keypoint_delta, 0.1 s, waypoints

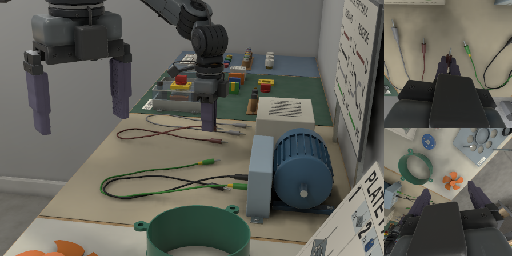R -132 211 609, 0 100 0, -81 0 -58, 94. L 48 435 1192, 2 100 -1, -33 0 -94, 11. Base. Camera 513, 0 35 94, 100 -1 0

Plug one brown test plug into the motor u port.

R500500499499501502501501499 L532490380503500509489500491 B500500500
